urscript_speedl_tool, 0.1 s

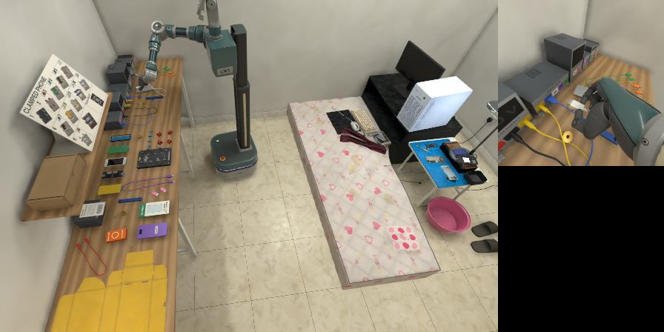R -785 1190 1589, -47 88 -10, -32 -7 94, 4, tips 20 33 106, 18 59 109, 7 45 63, -11 43 55, -22 42 51. Base. Camera 1305, -1 80 60, 100 1 0

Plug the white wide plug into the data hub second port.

speedl(in_tool([-0.001, 0.107, 0.185, -0.14, -0.18, 0.30]), a=5)
rq_move(255)
set_thumb([0.003, 0.010, -0.010])
set_index([0.000, -0.001, -0.010])
set_middle([0.000, 0.000, 0.000])
set_ring([0.000, 0.000, 0.000])
set_little([0.000, 0.000, 0.000])
set_base([0.000, 0.000, 0.00])
